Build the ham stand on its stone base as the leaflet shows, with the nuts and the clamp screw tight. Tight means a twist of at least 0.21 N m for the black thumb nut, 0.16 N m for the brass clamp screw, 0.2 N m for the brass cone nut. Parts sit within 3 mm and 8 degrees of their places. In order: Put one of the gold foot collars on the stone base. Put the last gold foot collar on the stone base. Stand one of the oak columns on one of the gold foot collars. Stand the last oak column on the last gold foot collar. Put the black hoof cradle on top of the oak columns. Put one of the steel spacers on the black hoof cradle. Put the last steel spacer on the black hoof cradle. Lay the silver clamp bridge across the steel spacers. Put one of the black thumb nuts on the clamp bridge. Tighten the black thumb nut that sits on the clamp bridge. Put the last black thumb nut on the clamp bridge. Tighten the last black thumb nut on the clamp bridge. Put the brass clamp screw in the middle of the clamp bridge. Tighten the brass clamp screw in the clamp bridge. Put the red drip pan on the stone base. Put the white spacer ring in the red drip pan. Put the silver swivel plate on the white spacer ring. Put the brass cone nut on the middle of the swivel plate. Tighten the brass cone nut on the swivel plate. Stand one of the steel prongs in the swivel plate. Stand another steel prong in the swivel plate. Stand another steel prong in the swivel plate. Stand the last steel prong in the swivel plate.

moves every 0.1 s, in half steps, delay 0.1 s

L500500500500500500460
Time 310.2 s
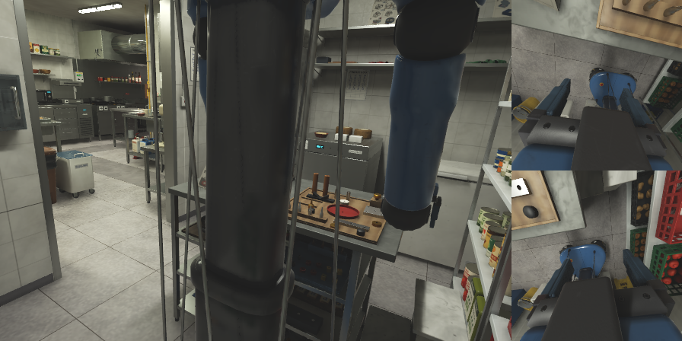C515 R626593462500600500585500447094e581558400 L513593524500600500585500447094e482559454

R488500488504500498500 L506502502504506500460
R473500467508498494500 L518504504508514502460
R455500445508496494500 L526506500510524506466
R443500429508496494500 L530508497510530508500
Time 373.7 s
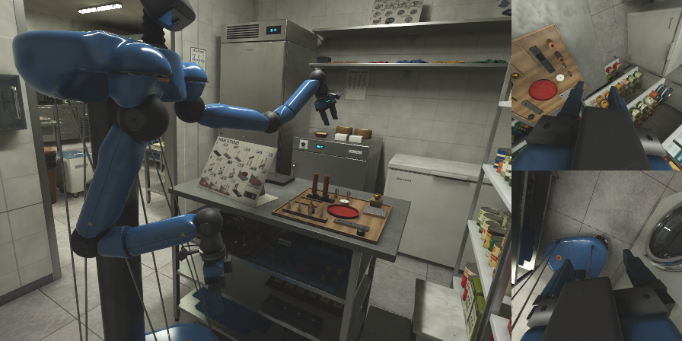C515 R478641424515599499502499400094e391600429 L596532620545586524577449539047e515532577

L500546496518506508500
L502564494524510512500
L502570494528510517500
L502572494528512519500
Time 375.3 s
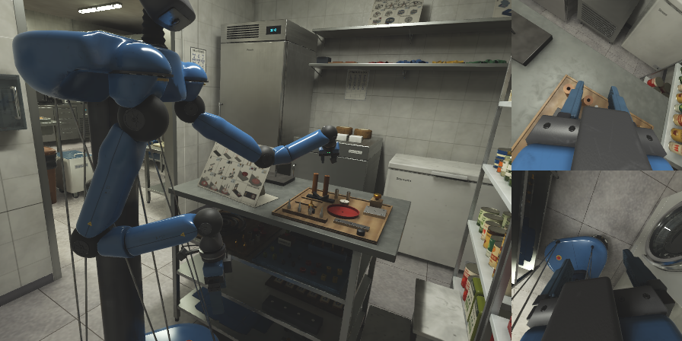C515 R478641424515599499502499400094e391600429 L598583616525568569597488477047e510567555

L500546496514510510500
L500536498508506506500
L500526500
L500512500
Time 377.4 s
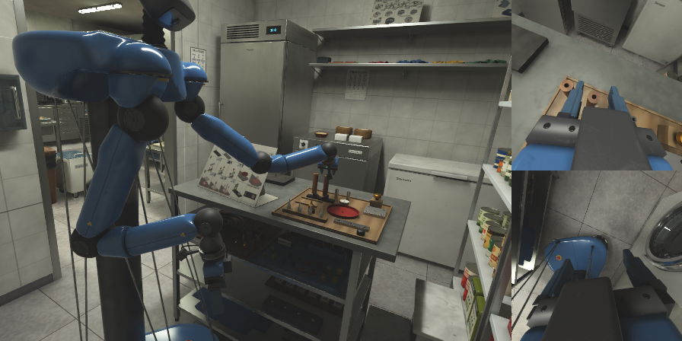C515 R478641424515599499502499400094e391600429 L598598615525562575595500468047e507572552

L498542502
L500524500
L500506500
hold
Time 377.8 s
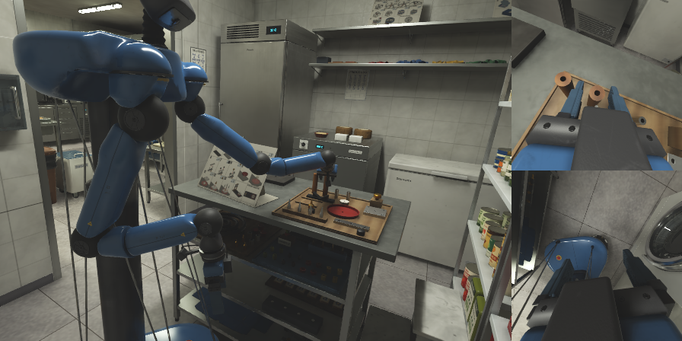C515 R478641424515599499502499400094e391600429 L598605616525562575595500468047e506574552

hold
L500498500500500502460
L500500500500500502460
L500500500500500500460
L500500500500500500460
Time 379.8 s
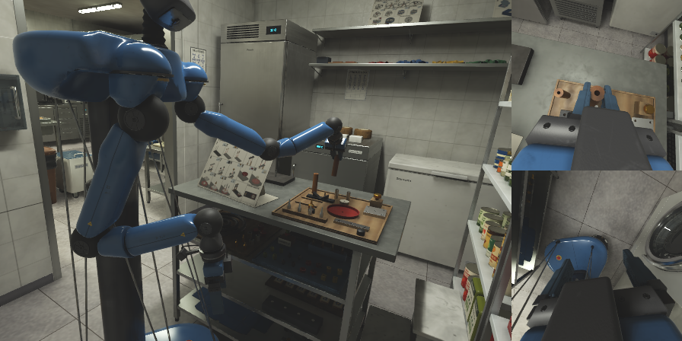C515 R478641424515599499502499400094e391600429 L608573610535576555584501446024e514558557

L521412470490532504500
L517412470490532502500
L515414470490532502500
L511416468494532502500
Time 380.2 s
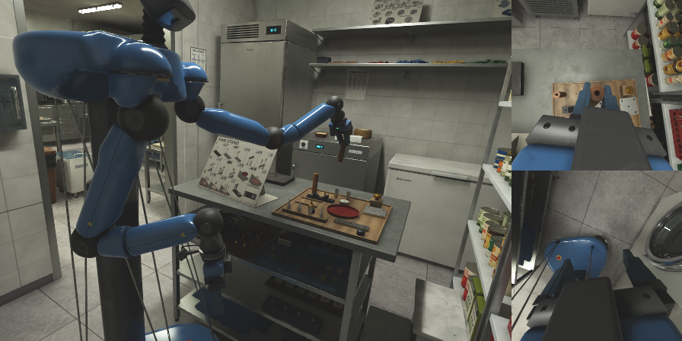C515 R478641424515599499502499400094e391600429 L612554603545581539568498427024e519547559

L507420468496532500500
L504434474496526500500
L502452482498520500500
L500476490
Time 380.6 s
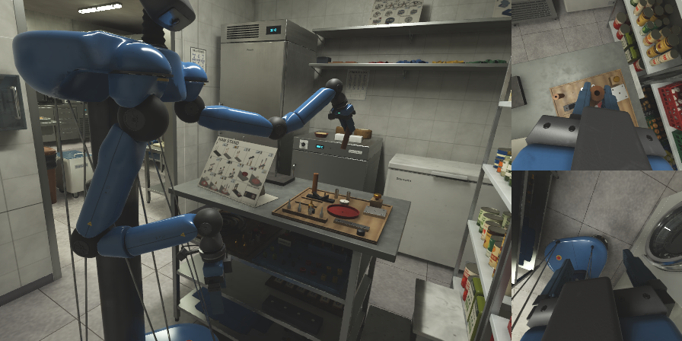C515 R478641424515599499502499400094e391600429 L614538597551582526551496414024e521536562

L500492498
L500500500500500500500
hold
hold
B498504506
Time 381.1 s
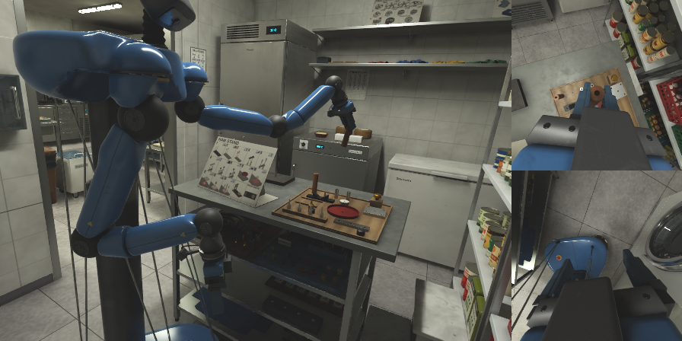C515 R478641424515599499502499400094e391600429 L614536596552582525548496413024e521535562

B495510517
B492517529
L496500512 B488524540
B484531550
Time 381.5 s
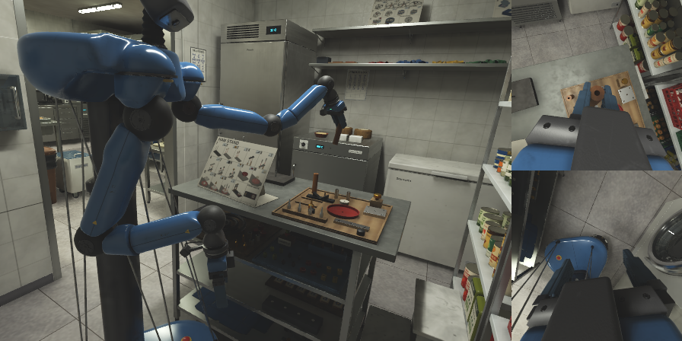C515 R479641433515599501509499400094e392600432 L604536613550582529554496416024e515535571

B482535558
B480538564
B478540569
B477542571
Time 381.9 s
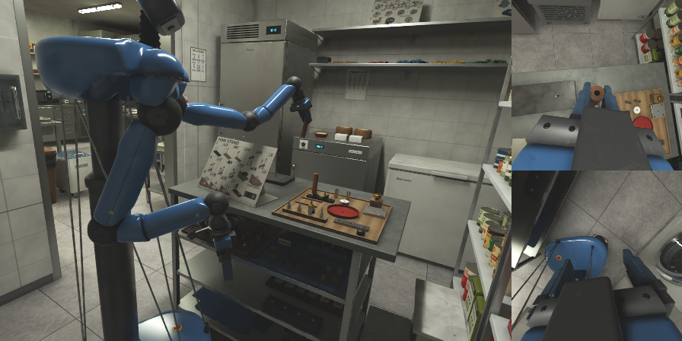C515 R479641463514599503527499404094e394600444 L568537663544582537568496427024e491534603

B477542572
B478541570
B479539566
B481535559
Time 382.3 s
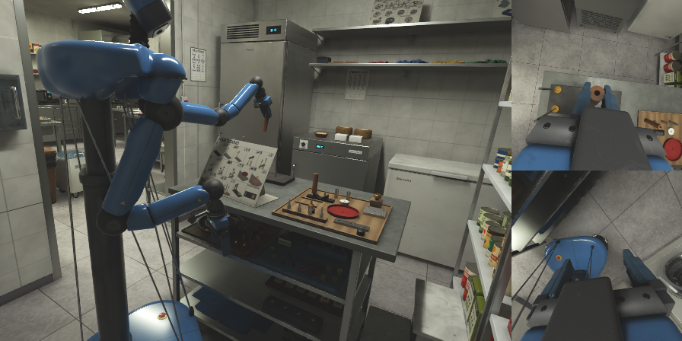C515 R471641496513599506547499412094e392600459 L515537711535582545583495444024e453534635

B484531552
B487525542
B491519531
B495511520
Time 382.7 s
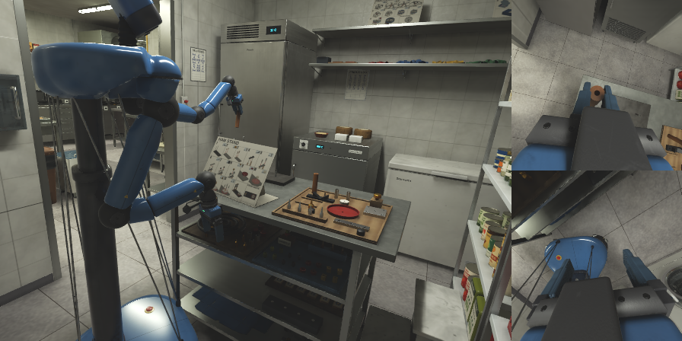C515 R461641517513599508560499420094e389600470 L473536736529582550590495456024e421535654

B498505509
hold
hold
hold
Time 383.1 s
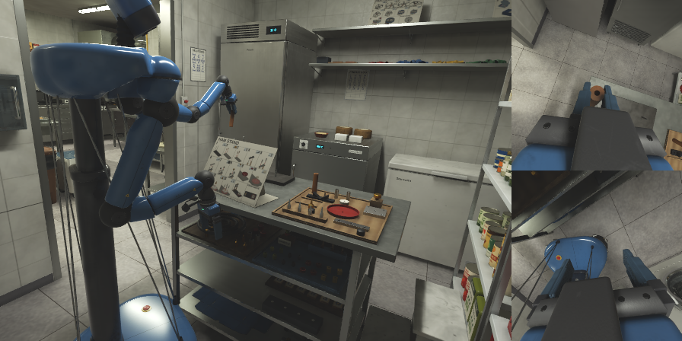C515 R460641521512599508562499421094e388600472 L467536740527582551591496459024e413535657

hold
hold
hold
hold
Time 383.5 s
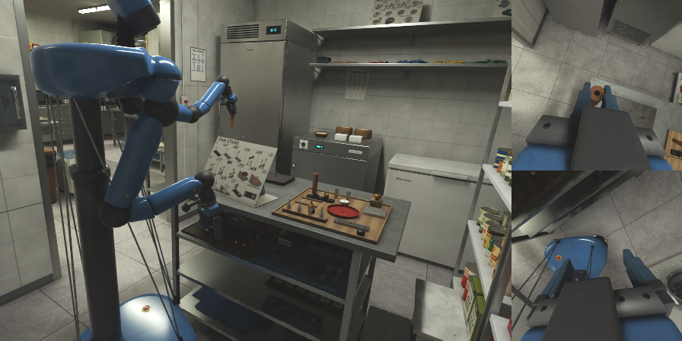C515 R460641521512599508562499421094e388600472 L467536740527582551591496459024e413535657

hold
hold
hold
hold
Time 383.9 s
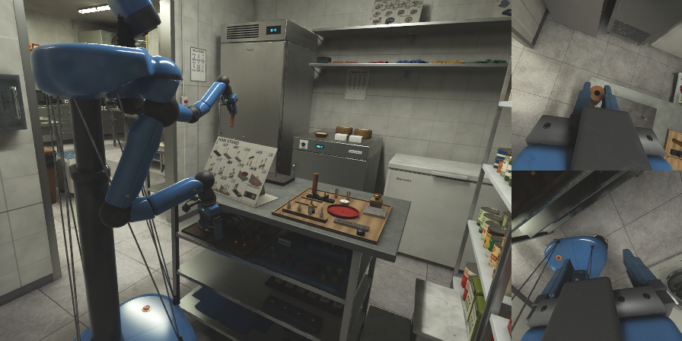C515 R460641521512599508562499421094e388600472 L467536739527582551591496459024e413535657

hold
hold
L508502494500510500500
L516504490500520498500
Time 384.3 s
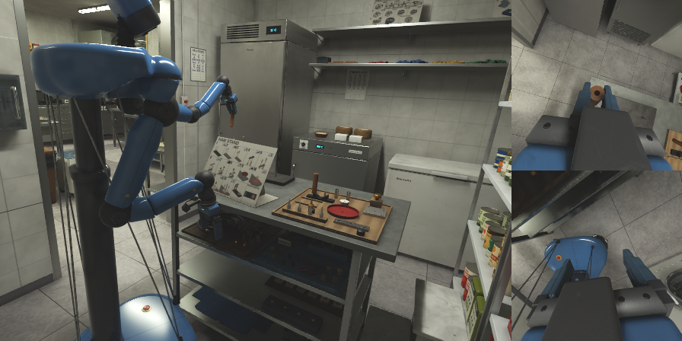C515 R460641521512599508562499421094e388600472 L467536739527582550591496458024e413535657

L522504488502528498500
L526506488502532496500
L528508487502536496500
L528508485504536494500
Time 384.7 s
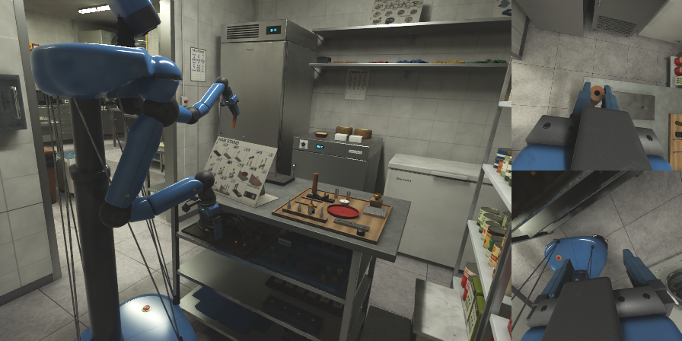C515 R460641521512599508562499421094e388600472 L472538737539581544579495439024e412536657

L528506485504536494500
L528506483504534492500
L528506483506534490500
L530508485508534490500
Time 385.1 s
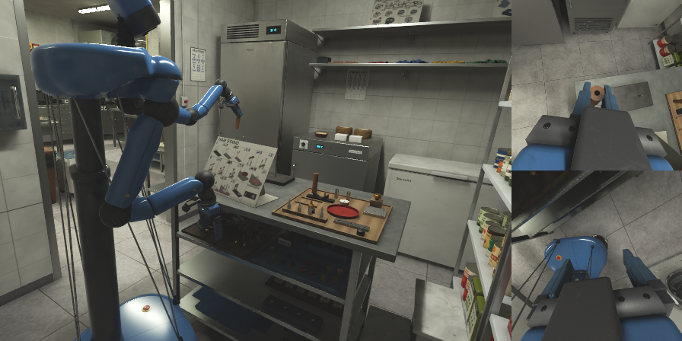C515 R460641521512599508562499421094e388600472 L479540733554577534560494420024e410538658

L530506485508534490500
L528506485508532488500
L528506485510530486500
L528506485510528486500
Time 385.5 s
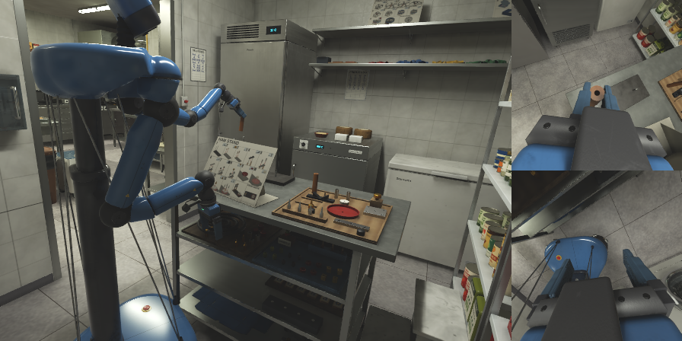C515 R460641521512599508562499421094e388600472 L485541730568570524537496407024e409540658

L524508486508524488500
L518512488508518490500
L510516492506512494500
L506518496502506496500
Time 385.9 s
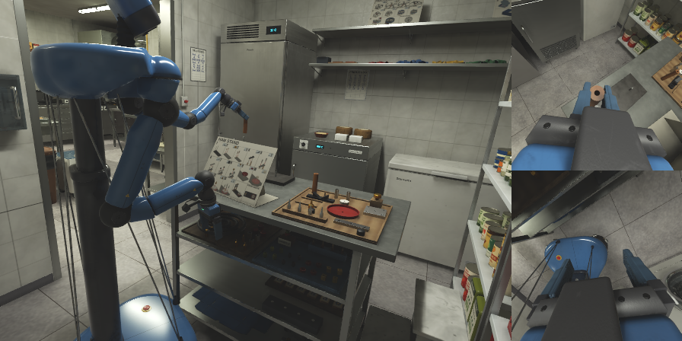C515 R460641521512599508562499421094e388600472 L490544727576563516521500402024e408543658

L502510498
hold
hold
hold
hold
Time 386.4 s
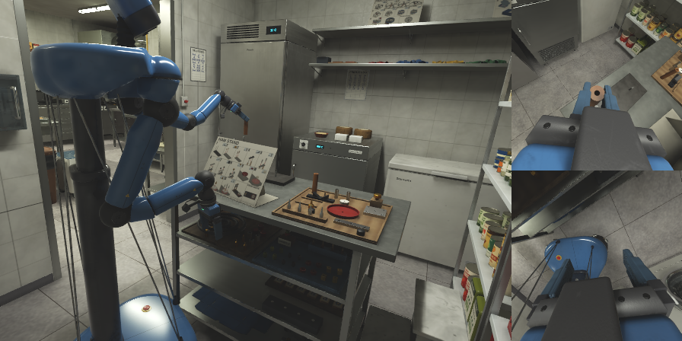C515 R460641521512599508562499421094e388600472 L491546727577562515520500402024e407545658

L500500500
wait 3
L488502502496500500500
L478506506490500500500
L482508506
L492508502
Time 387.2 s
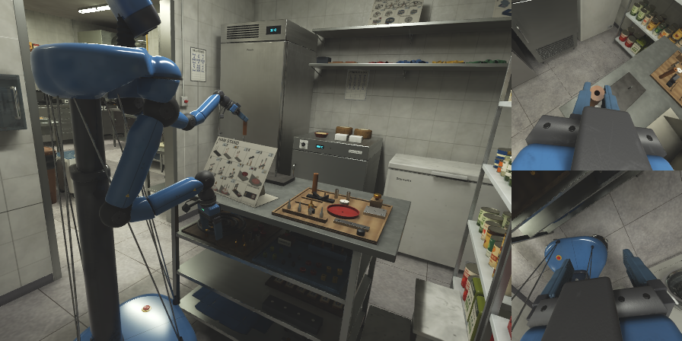C515 R460641521512599508562499421094e388600472 L489547728577562513520496402024e406545658

L500510500
L502508500
L500508498
L500510498
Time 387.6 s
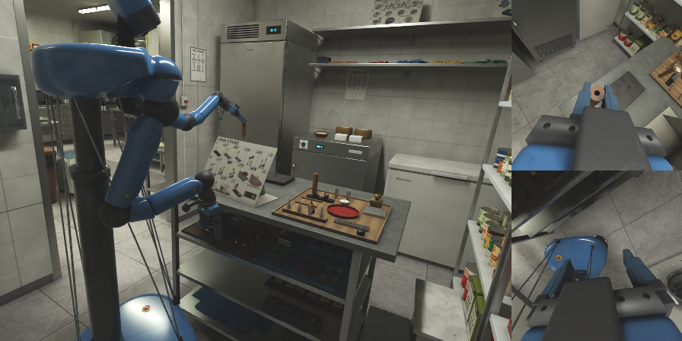C515 R460641521512599508562499421094e388600472 L488549728577562512520495402024e405546659

hold
hold
hold
L498504502
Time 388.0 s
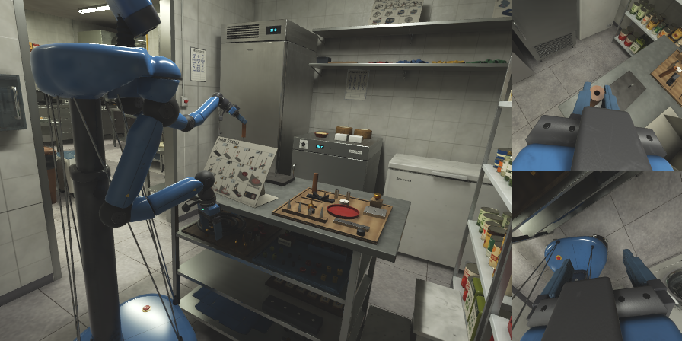C515 R460641521512599508562499421094e388600472 L488550728577562512520495402024e405547658

L498510504
L498514504
L498514502500500500500
L498510502
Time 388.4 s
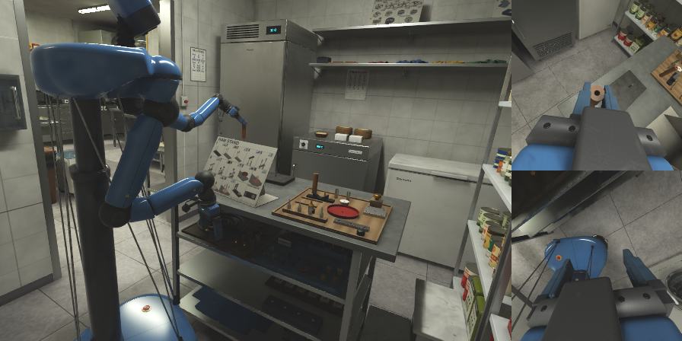C515 R460641520512599508562499421094e388600472 L488552728577562512519495402024e405547658

hold
L500500502502500500500
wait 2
L500504498506500500500
L500512494510500502500
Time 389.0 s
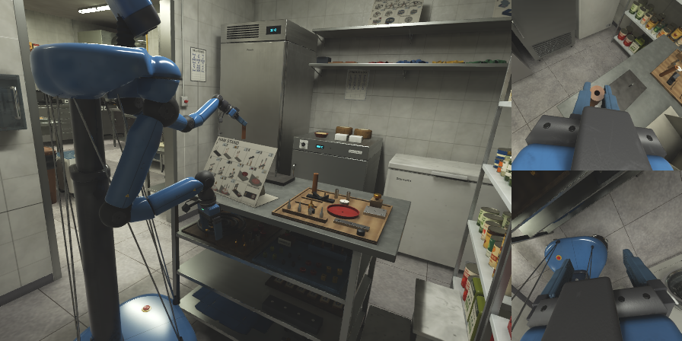C515 R460641520512599508562499421094e388600472 L488553728578562512519494402024e405548658

L502526492510500502500
L502536494
L500550498502500500500
L498564500
